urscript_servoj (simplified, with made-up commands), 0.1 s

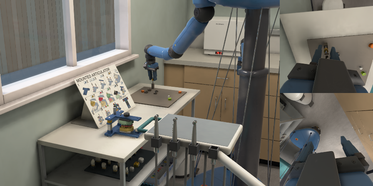R joints 45 -1 114 0 -114 -45, 319 -456 912, 0 0 -100, 0 -100 0, 94. L joints -4 39 51 10 -87 -72, 662 135 887, 4 -17 -98, -97 -25 0, 31. Torso joints 740. Base. Camera -1419 1698 1563, 79 -55 -29, -57 -82 -1
right: servoj([0.7881, -0.0106, 1.9980, -0.0002, -1.9876, -0.7882])
right: rq_move(0)
left: servoj([-0.0744, 0.6776, 0.8927, 0.1694, -1.5147, -1.2517])
left: rq_move(172)
set_torso([0.740])
set_base([0.000, 0.000, 0.0000])

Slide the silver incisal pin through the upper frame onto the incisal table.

left: servoj([-0.0746, 0.6774, 0.8937, 0.1694, -1.5152, -1.2514])
left: rq_move(229)
set_base([0.000, 0.000, -0.0002])
